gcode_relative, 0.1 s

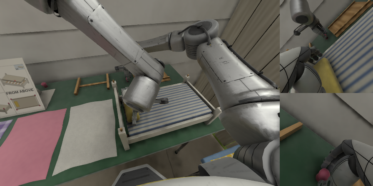R 758 -52 33, 0 0 -100, 100 7 0, 26, tips 15 28 134, 25 70 136, 6 70 135, -11 68 132. L 410 -36 114, -1 14 -99, -100 -7 0, 104, tips 6 35 117, 25 -136 118, 7 -135 120, -12 -135 115. Base. Head -12 46. Camera 134 -18 508, 68 -14 -72, -21 -98 0

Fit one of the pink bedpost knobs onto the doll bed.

T1 G91 G1 X0.0 Y0.0 Z0.0 A0.0 B0.0 C0.0 S8.4
T1 M100 (thumb) -0.3 -1.5 0.0
T1 M100 (middle) 0.0 -1.5 0.1
T1 M100 (ring) 0.0 -1.9 0.0
